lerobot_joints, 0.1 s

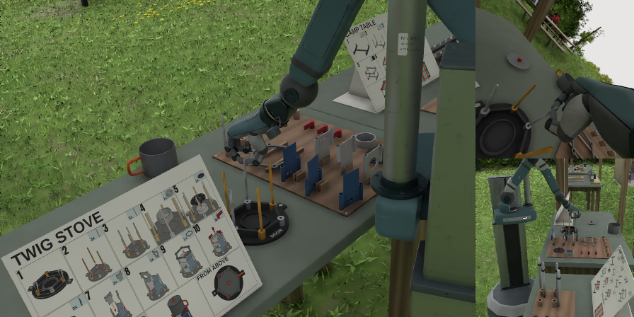R joints -82 30 123 -16 2, 116 531 114, -1 11 -99, 16 98 11, 0, tips 18 36 107, 19 52 108, 7 44 67. Torso joints 655. Base. Camera -865 66 737, 78 38 -49, 39 -92 -10
{"j1.pos": -82.2, "j2.pos": 30.2, "j3.pos": 122.6, "j4.pos": -16.0, "j5.pos": 2.0, "grip.pos": 0, "thumb_x.pos": 17.9, "thumb_y.pos": 35.6, "thumb_z.pos": 106.6, "index_x.pos": 19.0, "index_y.pos": 52.5, "index_z.pos": 107.9, "middle_x.pos": 6.8, "middle_y.pos": 43.9, "middle_z.pos": 67.1, "t1.pos": 654.9, "forward.pos": 0.0, "left.pos": 0.0, "turn_left.pos": 0.0}

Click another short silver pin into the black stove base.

{"j1.pos": -82.2, "j2.pos": 31.3, "j3.pos": 122.7, "j4.pos": -17.3, "j5.pos": 2.1, "grip.pos": 0, "thumb_x.pos": 17.5, "thumb_y.pos": 37.9, "thumb_z.pos": 106.0, "index_x.pos": 19.1, "index_y.pos": 50.4, "index_z.pos": 106.7, "middle_x.pos": 6.8, "middle_y.pos": 44.0, "middle_z.pos": 67.3, "t1.pos": 654.9, "forward.pos": 0.1, "left.pos": 0.0, "turn_left.pos": 0.0}
